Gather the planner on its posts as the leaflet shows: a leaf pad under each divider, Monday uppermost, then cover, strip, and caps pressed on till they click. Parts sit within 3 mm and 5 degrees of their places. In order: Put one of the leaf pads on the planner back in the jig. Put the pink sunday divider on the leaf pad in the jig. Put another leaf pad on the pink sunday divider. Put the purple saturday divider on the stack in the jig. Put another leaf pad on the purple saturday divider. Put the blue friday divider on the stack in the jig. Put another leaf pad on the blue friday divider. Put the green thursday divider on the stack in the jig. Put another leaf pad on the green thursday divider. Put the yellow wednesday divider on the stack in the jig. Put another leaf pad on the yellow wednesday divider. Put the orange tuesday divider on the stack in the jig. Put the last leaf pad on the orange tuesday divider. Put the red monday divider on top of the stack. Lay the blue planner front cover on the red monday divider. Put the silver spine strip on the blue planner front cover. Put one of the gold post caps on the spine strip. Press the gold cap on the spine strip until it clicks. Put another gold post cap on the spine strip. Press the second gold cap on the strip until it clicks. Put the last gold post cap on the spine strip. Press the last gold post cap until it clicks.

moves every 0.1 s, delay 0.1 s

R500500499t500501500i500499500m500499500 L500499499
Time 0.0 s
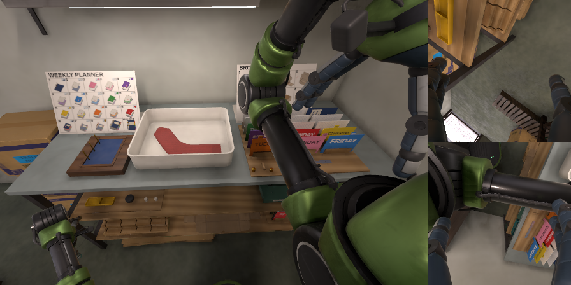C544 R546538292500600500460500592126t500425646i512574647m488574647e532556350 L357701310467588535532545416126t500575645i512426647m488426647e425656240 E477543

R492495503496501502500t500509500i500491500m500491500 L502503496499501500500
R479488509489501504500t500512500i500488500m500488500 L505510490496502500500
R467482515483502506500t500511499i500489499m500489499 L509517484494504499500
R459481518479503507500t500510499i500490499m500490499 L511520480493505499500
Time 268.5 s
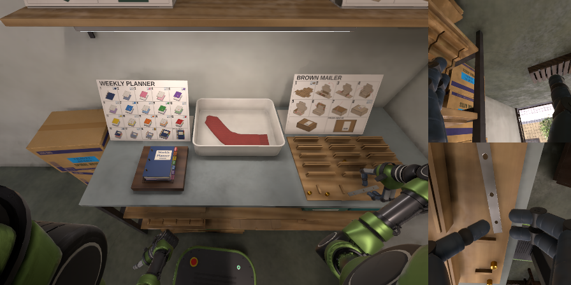C553 R659667317501600497521497402021t500480630i512519630m488518630e596648259 L417765269452587513448484416126t500575645i512426647m488426647e450654221 E506553

R498504502
R498504502502499500500
R498504502
R498504502501499501500
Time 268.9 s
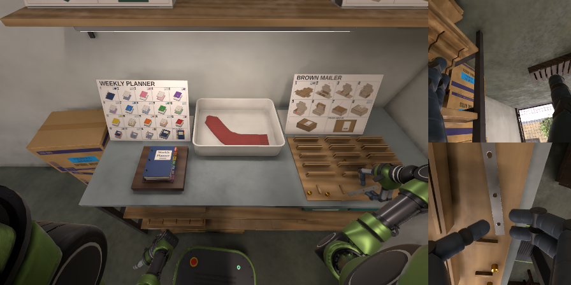C553 R658669318501600499523499403021t500480630i512519630m488518630e596648258 L417765269452587513448484416126t500575645i512426647m488426647e450654221 E506553

R498503501501499501500
hold
hold
hold
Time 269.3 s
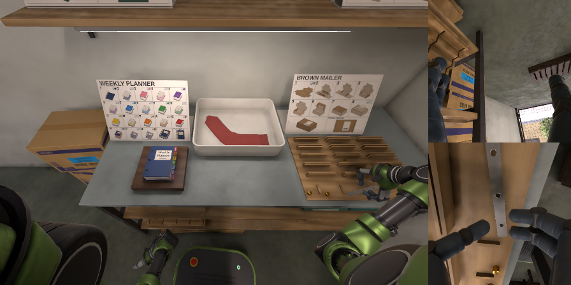C553 R658670318500600500524500403021t500480630i512519630m488518630e596648258 L417765269452587513448484416126t500575645i512426647m488426647e450654221 E506553

R499502499500500499500
R499505499
R499511499
R499515499501500499500
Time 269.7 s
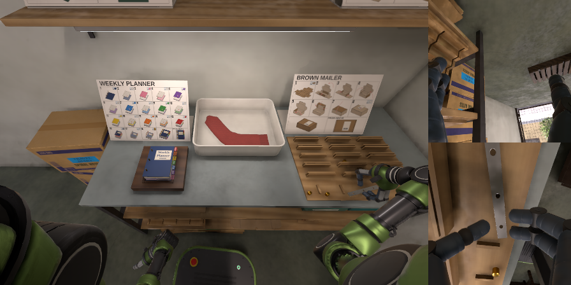C553 R658671318500600500524500403021t500480630i512519630m488518630e595648258 L417765269452587513448484416126t500575645i512426647m488426647e450654221 E506553

R499516499
R499514499
R499509499
R499506499
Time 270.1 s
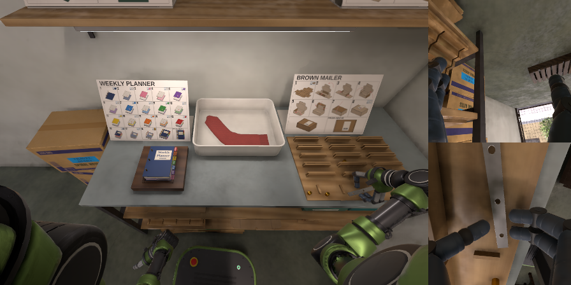C553 R658677318501600501524500403021t500480630i512519630m488518630e593649257 L417765269452587513448484416126t500575645i512426647m488426647e450654221 E506553

hold
hold
Rt500504500i500496500m500496500
Rt500505500i500495500m500495500
Rt500505500i500495500m500495500
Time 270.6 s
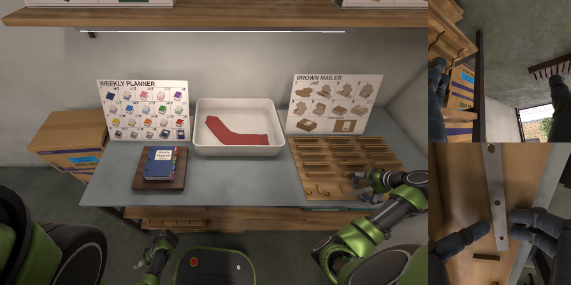C553 R658677318501600501524501403020t500481630i512518631m488518630e593650257 L417765269452587513448484416126t500575645i512426647m488426647e450654221 E506553

Rt500505500i500495500m500495500
Rt500505500i500495500m500495500
Rt500505500i500495500m500495500
Rt500499500i500498500m500499500
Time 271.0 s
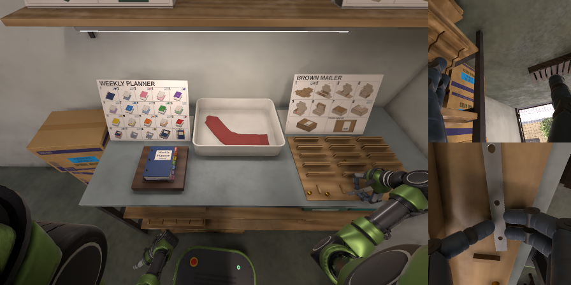C553 R658677318501600501524501403008t500486629i512512631m488512631e593650256 L417765269452587513448484416126t500575645i512426647m488426647e450654221 E506553

R499500499t500501499i500499499m500499499
Rt500503498i500498498m500498498
hold
Rm500497499
R500499499i500497499
R500498499
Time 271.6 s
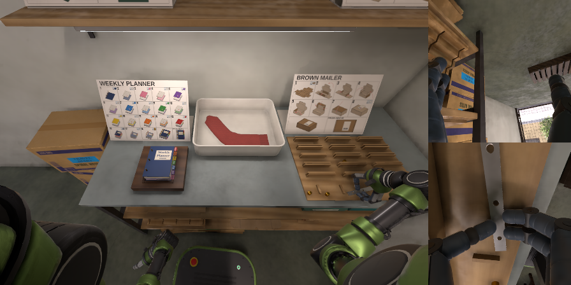C553 R658677318501600501524500403007t500488629i512511631m488511631e593650256 L417765269452587513448484416126t500575645i512426647m488426647e450654221 E506553

R500495499
R499492499
R499489499
R499488499
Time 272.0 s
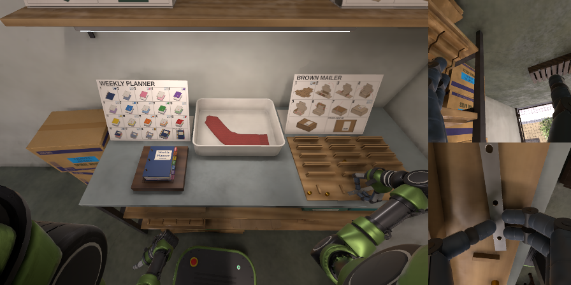C553 R658676318501600501524500403006t500487629i512511631m488511631e593650257 L417765269452587513448484416126t500575645i512426647m488426647e450654221 E506553

R499487500
R499487500
hold
R500494499
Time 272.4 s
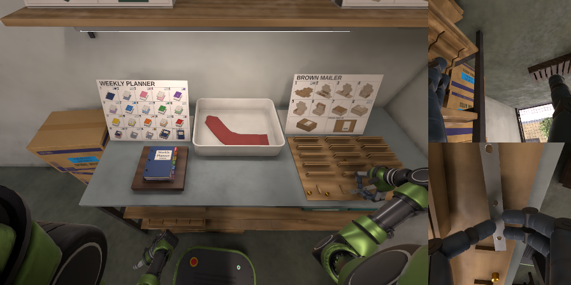C553 R658673318501600501524500403006t500487629i512511631m488511631e594649257 L417765269452587513448484416126t500575645i512426647m488426647e450654221 E506553

hold
hold
R499499499
hold
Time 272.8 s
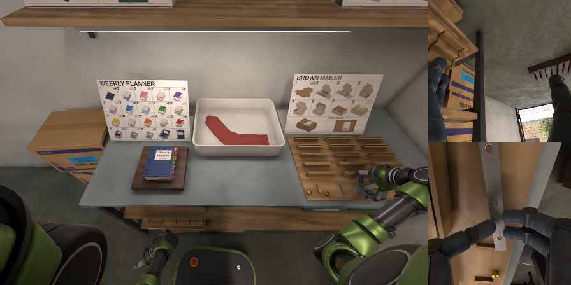C553 R658672318501600501524500403006t500487629i512511631m488511631e594649257 L417765269452587513448484416126t500575645i512426647m488426647e450654221 E506553

R497497499500499500500
R495492500
R491486500500498500500
R488482501500498500500
R483478501500497500500
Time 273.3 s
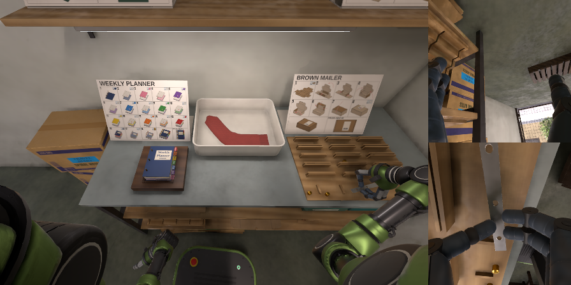C553 R656669318501600501525500403006t500487629i512511631m488511631e594649258 L417765269452587513448484416126t500575645i512426647m488426647e449654221 E506553

R476477502500496500500
R465478503500494500500
R453483504500492500500
R443487505500491500500
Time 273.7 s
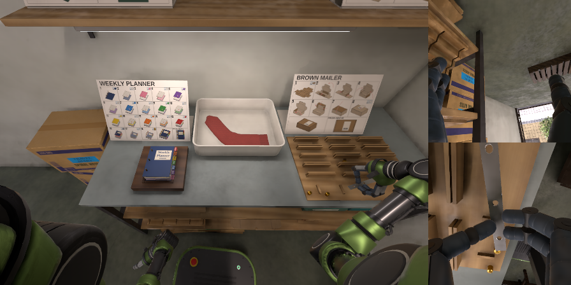C553 R648662319501600501530500405006t500487629i512511631m488511631e593649258 L417765269452587513448484416126t500575645i512426647m488426647e449654221 E506553

R437491505500490500500
R435493506500489501500
R435494506500488501500
R435494506500488501500
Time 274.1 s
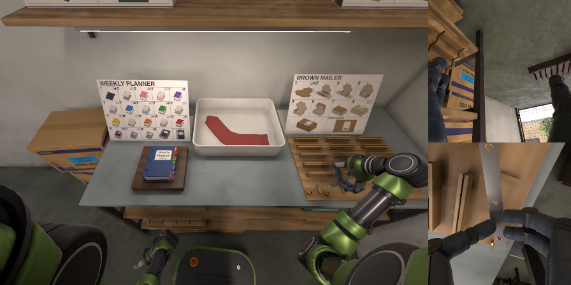C553 R627659321501600501541500409006t500487629i512511631m488511631e584653257 L417765269452587513448484416126t500575645i512426647m488426647e450654221 E506553

R435494506500489501500
R434495505500489501500
R434495506500489501500
R434494506500489500500
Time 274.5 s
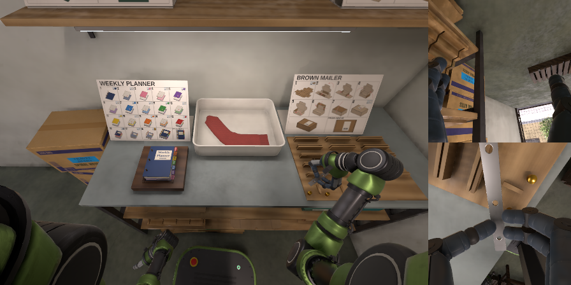C553 R605657323501600501553500415006t500487629i512511631m488511631e575655254 L417765269452587513448484416126t500575645i512426647m488426647e450654221 E506553

R434494506500489500500
R435494506500488501500
R435495506500488501500
R435494506500489501500
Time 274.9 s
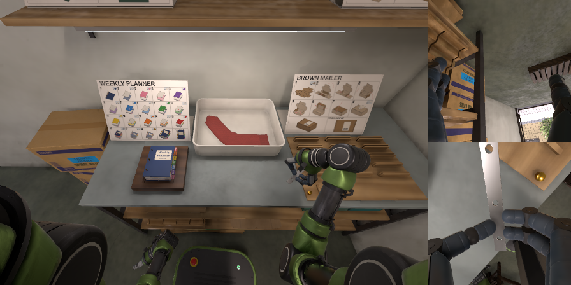C553 R583656326501600501564500423006t500487629i512511631m488511631e569656252 L417765269452587513448484416126t500575645i512426647m488426647e450654221 E506553

R435494506500489501500
R434494506500489501500
R435495506500489501500
R434495506500489501500
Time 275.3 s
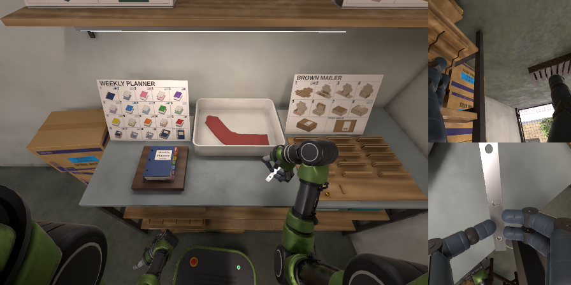C553 R561654328501600500573499432006t500487629i512511631m488511631e564656252 L417765269452587513448484416126t500575645i512426647m488426647e450654221 E506553

R435495506500488501500
R435494506500488501500
R435495506501489501500
R435495506501489501500
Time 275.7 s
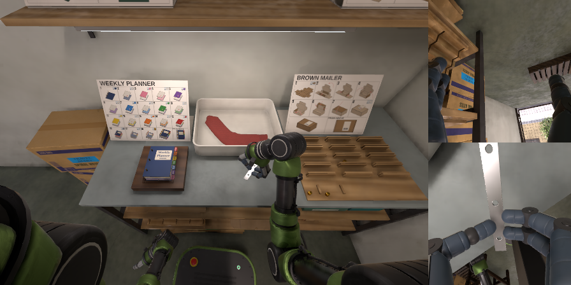C553 R540652330501600500582499442006t500487629i512511631m488511631e560655256 L417765269452587513448484416126t500575645i512426647m488426647e450654221 E506553

R435496506500489501500
R435495506500488501500
R435496506500489501500
R434496506501489501500
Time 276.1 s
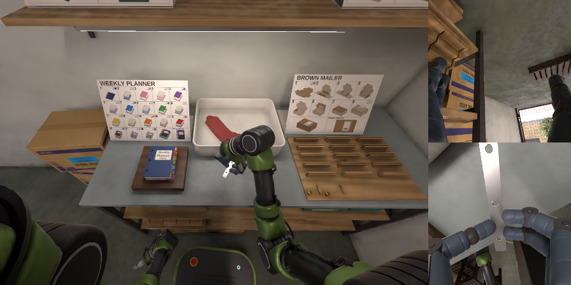C553 R518651332501600500589499454006t500487629i512511631m488511631e554653262 L418765269452587513448484416126t500575645i512426647m488426647e450654221 E506553

R435497506501489501500
R435497506501489501500
R435497506500489501500
R435498506500488501500
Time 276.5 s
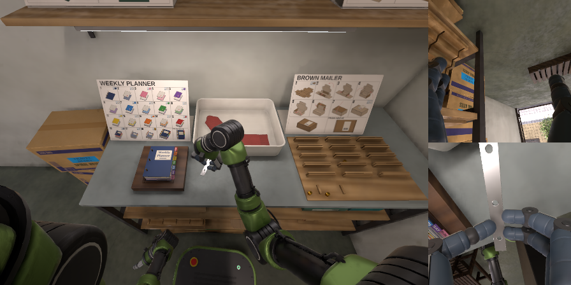C553 R496650334501600501594499465006t500487629i512511631m488511631e545650269 L418765269452587513448484416126t500575645i512426647m488426647e450654221 E506553

R435498505500488501500
R435499505500488501500
R435499505500489501500
R436499506501489501500
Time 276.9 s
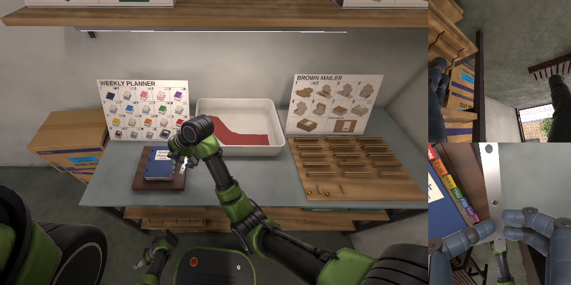C553 R473650336501600500598499478006t500487629i512511631m488511631e534644275 L418765269452587513448484416126t500575645i512426647m488426647e450654221 E506553

R437499506501489501500
R439499506501489501500
R442500506500490501500
R448501505500491501500
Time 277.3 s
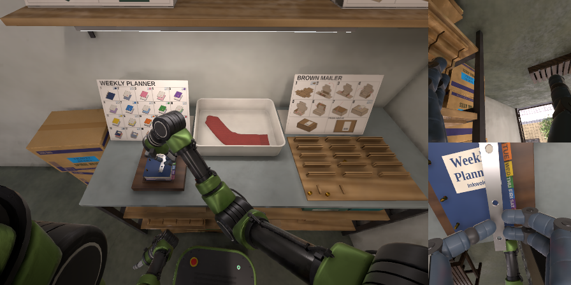C553 R452650338501600500600499491006t500487629i512511631m488511631e522636280 L418765269452587513448484416126t500575645i512426647m488426647e450654221 E506553

R455503504501492501500
R467506503501494501500
R479511502
R491511501
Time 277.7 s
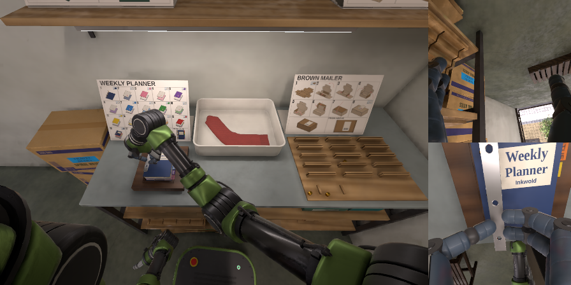C553 R437652340501600500600499500006t500487629i512511631m488511631e513628284 L418765269452587513448484416126t500575645i512426647m488426647e450654220 E506553

R497508500
hold
hold
hold
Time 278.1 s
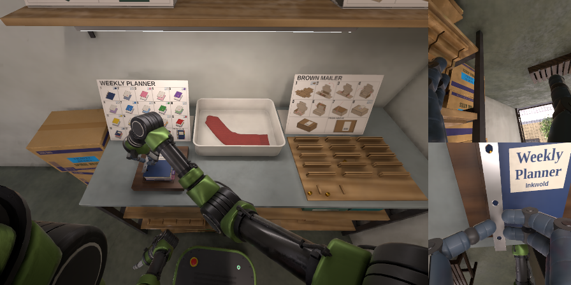C553 R435654340500600501600500501006t500487629i512511631m488511631e512627284 L418765269452587513448484416126t500575645i512426647m488426647e450654220 E506553

hold
hold
R502499499
R503499499
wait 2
R502499499500499500500
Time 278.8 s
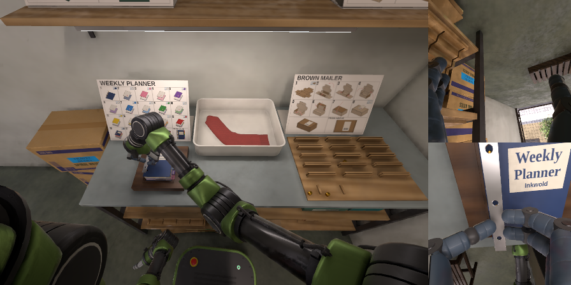C553 R436654340500600501600500500006t500487629i512511631m488511631e512628283 L418765269452587513448484416126t500575645i512426647m488426647e450654220 E506553

hold
R501499499
hold
R500501499
R499505498
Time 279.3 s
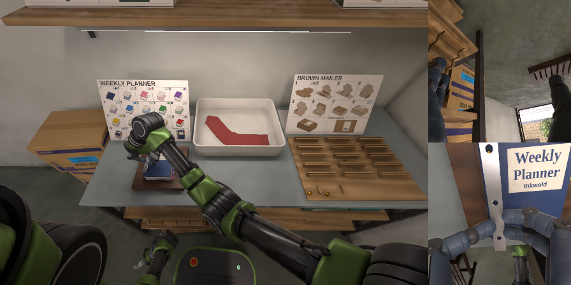C553 R436654340500600501600500501006t500487629i512511631m488511631e512628284 L418765269452587513448484416126t500575645i512426647m488426647e450654220 E506553

R499508498
R499509498
R500508499
R500508499
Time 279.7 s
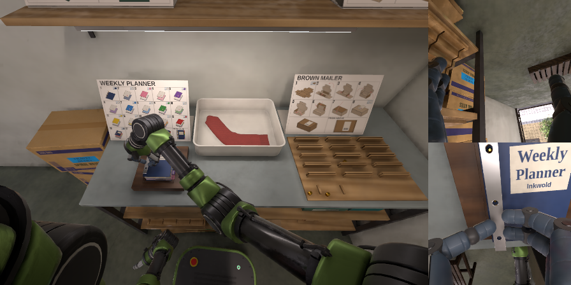C553 R436657340500600501600500501006t500487629i512511631m488511631e513628283 L418765269452587513448484416126t500575645i512426647m488426647e450654220 E506553

R501508499
R500508499
R500506499
hold
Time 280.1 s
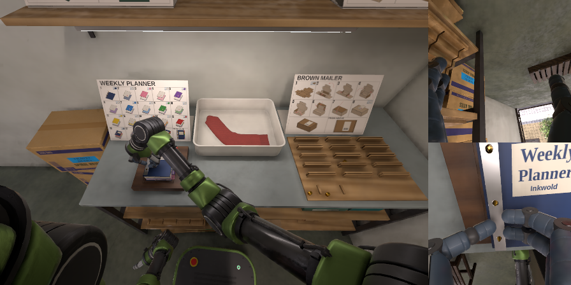C553 R435660340500600501600500501006t500487629i512511631m488511631e513629283 L418765269452587513448484416126t500575645i512426647m488426647e450654220 E506553

R501501499
Rt500504498i500498499
Ri500498499
hold
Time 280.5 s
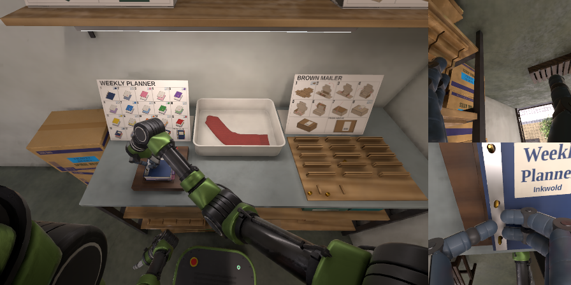C553 R435661340500600501600500501003t500489628i512509630m488509630e513629283 L418765269452587513448484416126t500575645i512426647m488426647e450654220 E506553

R501500499500501500500i500499499m500499499
R501499499i500499499
Rt500499501i500501500m500501500
Rt500493502i500506501m500507501
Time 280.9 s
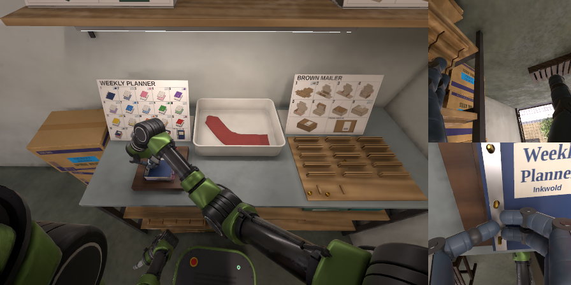C553 R435661340500600501600500501000t500491627i512508629m488508629e513629282 L418765269452587513448484416126t500575645i512426647m488426647e450654220 E506553

R501497499t500488502i500511501m500512501
R501496499t500488502i500511501m500511501
R501491499t500492501
R501485499
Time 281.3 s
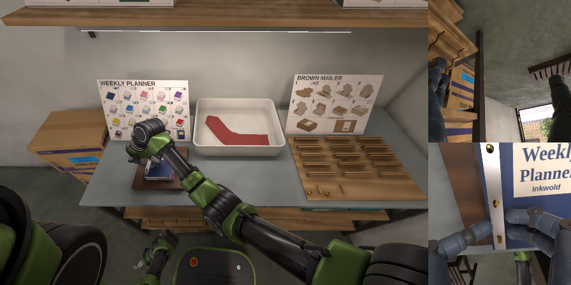C553 R435660340500600501600500501019t500481629i512517630m488518630e513629283 L418765269452587513448484416126t500575645i512426647m488426647e450654221 E506553

R500475499
R500465499
R501468499
R501480499
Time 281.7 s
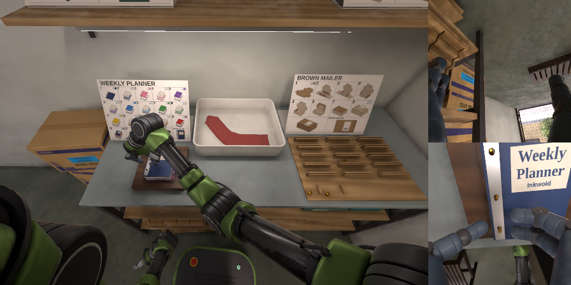C553 R435654340500600501600500500026t500478630i512521631m488521631e512627284 L418765269452587513448484416126t500575645i512426647m488426647e450654220 E506553

R501492499
hold
hold
R501499499
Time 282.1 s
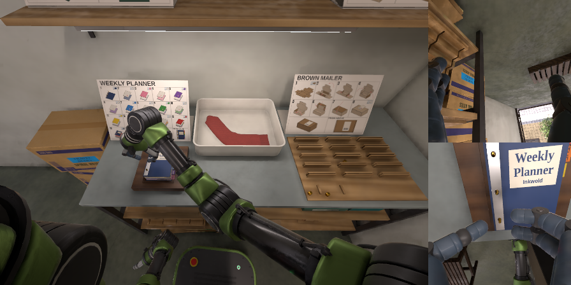C553 R435649340500600501600500500026t500478630i512521631m488521631e511626285 L418765269452587513448484416126t500575645i512426647m488426647e450654220 E506553

Rt500497503i500504503m500504503
Rt500483513i500517512m500517512
Rt500464517i500536517m500536517
Rt500458512i500545511m500545511
Rt500467503i500531504m500531504
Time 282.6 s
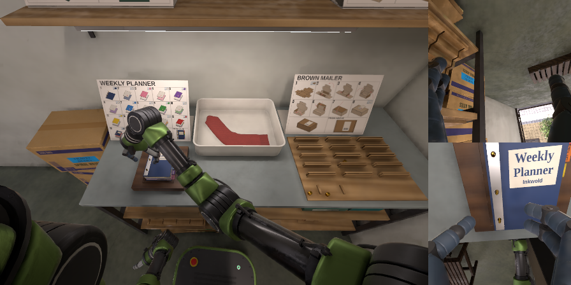C553 R435649340500600501600500500078t500452646i512547647m488547647e511626285 L418765269452587513448484416126t500575645i512426647m488426647e450654220 E506553

Rt500482499
Rt500492499i500508499m500508499
Rt500497499m500505499
Rt500500499i500500499m500500499
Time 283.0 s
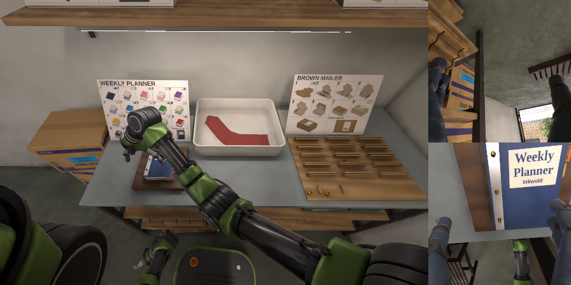C553 R435649340500600501600500500126t500426646i512573647m488572647e511626285 L418765269452587513448484416126t500575645i512426647m488426647e450654220 E506553

R514498497500502500500t500510500i500489500m500489500
R532497495501504500500t500512500i500489500m500489500
R550498492501507501500t500511500i500490500m500489500
R560499491501509501500t500511499i500490499m500490499
